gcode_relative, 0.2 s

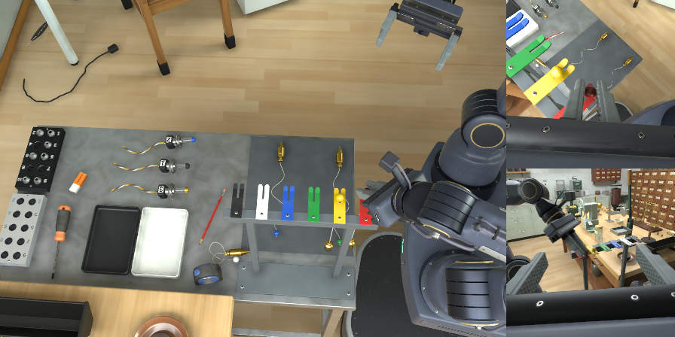R 276 -159 549, 25 97 -7, 97 -25 5, 110. L 305 86 421, 50 -40 -77, -62 -78 0, 14. Camera 370 551 1370, 15 -43 -89, -97 -24 -5

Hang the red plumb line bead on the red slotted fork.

T2 G91 G1 X-1.2 Y5.8 Z-2.5 A0.0 B0.0 C0.0 S0.0
